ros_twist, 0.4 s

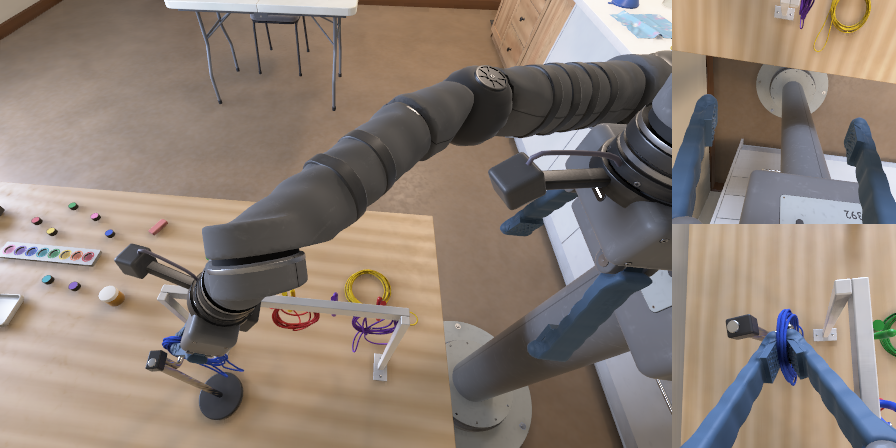R 724 193 260, 53 14 -83, 13 -99 -9, 0. L 319 119 406, 0 0 -100, 0 -100 0, 124. Camera 506 287 707, 7 -58 -81, -99 -12 0

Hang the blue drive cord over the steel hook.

right_twist: {linear: {x: -0.004, y: 0.006, z: -0.047}, angular: {x: 0.00, y: 0.00, z: 0.00}}
right_gripper: {position: 0.000}
left_twist: {linear: {x: 0.000, y: 0.000, z: 0.000}, angular: {x: 0.00, y: 0.00, z: 0.00}}
left_gripper: {position: 0.124}
